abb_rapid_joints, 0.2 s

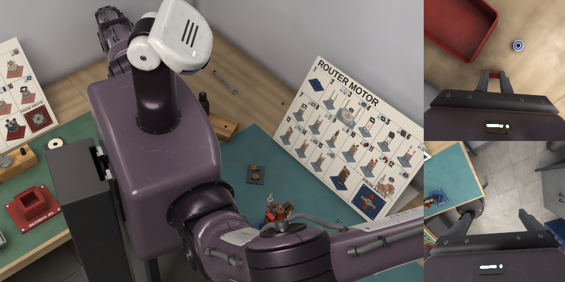R joints 4 141 -7 97 -81 51 96, 368 -489 459, 0 0 -100, 0 -100 0, 110. L joints 16 72 -100 13 6 65 -119, 169 801 19, 14 -11 -98, -61 -79 0, 23. Torso joints 855. Base. Camera -113 -636 1269, 25 61 -75, 92 -39 0
T_ROB_R: MoveAbsJ [3.7,141.4,-7.1,96.7,-80.5,50.7,96.0], vmax, fine, tool0;
T_ROB_R: g_MoveTo 110.0;
T_ROB_L: MoveAbsJ [15.6,72.3,-100.5,13.5,6.4,65.3,-118.6], vmax, fine, tool0;
T_ROB_L: g_MoveTo 23.1;
Set_torso [855.2];
Set_base [0.0,0.0,0.0];

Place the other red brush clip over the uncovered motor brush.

T_ROB_R: MoveAbsJ [3.7,141.4,-7.2,96.7,-80.5,50.7,96.0], vmax, fine, tool0;
T_ROB_L: MoveAbsJ [22.8,78.0,-109.1,22.8,9.2,61.6,-115.8], vmax, fine, tool0;
T_ROB_L: g_MoveTo 0.0;
